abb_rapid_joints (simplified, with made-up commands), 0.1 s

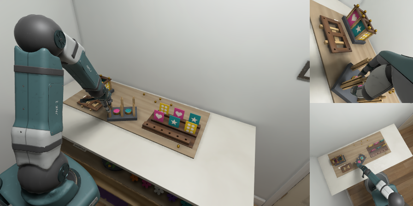R joints -25 22 127 -7 -12, 502 215 97, 8 -10 -99, 82 57 1, 13, tips 15 27 125, 15 67 126, 6 43 73. Torso joints 604. Base. Camera -7 -368 724, 69 39 -62, 52 -85 4
MoveAbsJ [-25.0,21.7,127.3,-7.3,-11.9], v10, fine, tool0;
g_MoveTo 12.8;
Set_thumb [15.0,27.2,124.5];
Set_index [15.1,67.1,125.6];
Set_middle [6.5,42.9,72.9];
Set_torso [604.0];
Set_base [0.0,0.0,0.0];

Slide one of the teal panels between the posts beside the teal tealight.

MoveAbsJ [-25.0,20.6,127.3,-6.3,-11.9], v50, fine, tool0;
g_MoveTo 12.6;
Set_thumb [15.2,27.0,124.5];
Set_index [15.1,66.3,125.7];
Set_middle [5.7,43.9,74.5];
